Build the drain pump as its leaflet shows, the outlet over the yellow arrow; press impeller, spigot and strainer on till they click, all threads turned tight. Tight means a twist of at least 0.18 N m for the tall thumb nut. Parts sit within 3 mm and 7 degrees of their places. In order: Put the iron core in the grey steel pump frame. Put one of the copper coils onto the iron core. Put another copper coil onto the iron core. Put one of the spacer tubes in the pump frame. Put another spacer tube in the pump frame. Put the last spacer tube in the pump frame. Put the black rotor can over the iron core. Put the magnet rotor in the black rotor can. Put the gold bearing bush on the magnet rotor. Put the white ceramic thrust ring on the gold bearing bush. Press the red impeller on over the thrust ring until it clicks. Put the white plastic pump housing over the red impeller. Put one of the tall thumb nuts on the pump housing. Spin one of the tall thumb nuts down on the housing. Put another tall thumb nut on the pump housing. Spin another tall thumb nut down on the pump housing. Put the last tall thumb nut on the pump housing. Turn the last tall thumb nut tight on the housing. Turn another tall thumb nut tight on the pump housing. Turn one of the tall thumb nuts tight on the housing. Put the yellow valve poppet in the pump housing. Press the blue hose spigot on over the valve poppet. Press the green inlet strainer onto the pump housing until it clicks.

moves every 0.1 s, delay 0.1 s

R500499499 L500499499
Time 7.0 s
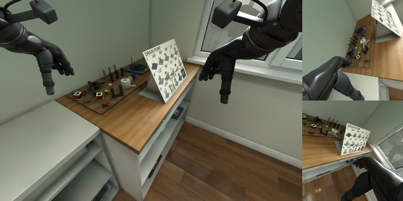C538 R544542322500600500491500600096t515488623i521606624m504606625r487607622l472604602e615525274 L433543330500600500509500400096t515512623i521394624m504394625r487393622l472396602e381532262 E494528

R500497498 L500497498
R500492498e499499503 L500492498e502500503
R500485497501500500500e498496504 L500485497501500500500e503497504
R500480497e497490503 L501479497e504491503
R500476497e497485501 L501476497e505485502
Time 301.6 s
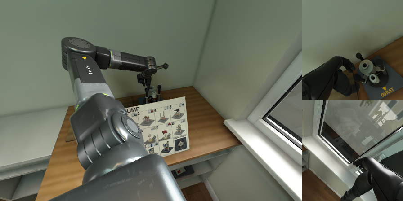C541 R624543227500600500591500542096t515488623i521606624m504606625r487607622l472604602e601535148 L493612415500600501535501406041t515481624i524425626m506425625r490460566l479461560e440537349 E565541

L500512500
L500515500499500501500
L500512499
L500507499500500500500
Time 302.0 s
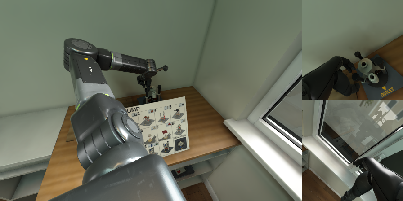C541 R624543227500600500591500542096t515488623i521606624m504606625r487607622l472604602e601535148 L493617416500600500535500406041t515481624i524425626m506425625r490460566l479461560e441539350 E565541

hold
L501499498
hold
hold
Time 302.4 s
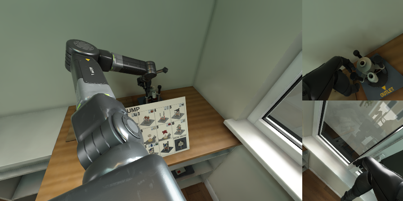C541 R624543227500600500591500542096t515488623i521606624m504606625r487607622l472604602e601535148 L493618415500600500535500406041t515481624i524425626m506425625r490460566l479461560e441539350 E565541

Lt500495500i500506500m500504500
hold
Li500506500m500504500
Lt500496500i500506500m500504500
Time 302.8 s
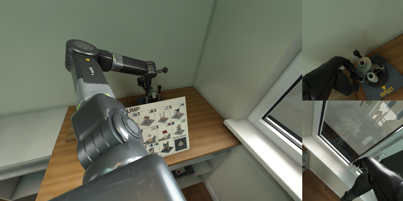C541 R624543227500600500591500542096t515488623i521606624m504606625r487607622l472604602e601535148 L493618416500600500535500406033t515477624i524431626m506428625r490460566l479461560e441539350 E565541

Li500506500m500504500
Lt500497500i500506500m500504500
Lt500496500i500501499m500504500
Lt500496500i500500499m500504500
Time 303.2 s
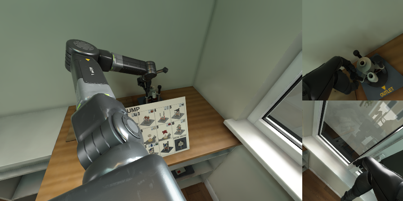C541 R624543227500600500591500542096t515488623i521606624m504606625r487607622l472604602e601535148 L493618416500600500535500406025t515474624i524435626m506433625r490460566l479461560e441539350 E565541

Lt500496500m500504500
Lt500496500m500504500
Lt500495499i499503500m500502499r500500499
Lt501485495i498509498m500507497r500500497l500500498
Lt502475491i498514496m499512495
